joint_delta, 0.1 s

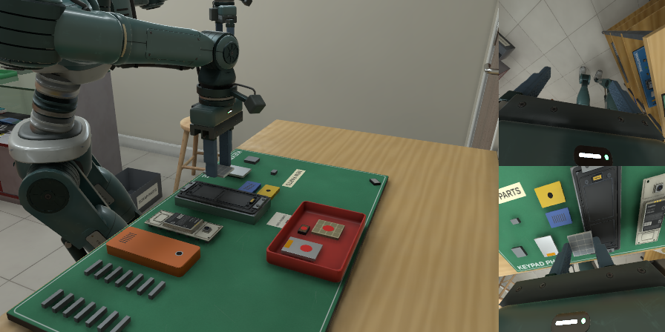R joints 82 105 -95 135 -97 79 -105, 252 -398 70, 0 1 -100, -70 -71 -1, 41. L joints 93 52 -79 103 -85 102 -128, 453 242 196, 0 0 -100, 0 -100 0, 110. Torso joints 402. Base. Camera 65 -1098 383, 31 86 -40, 94 -33 1

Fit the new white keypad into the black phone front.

R494568483493499483425496 L499499499499498499499500 T501 B500500500
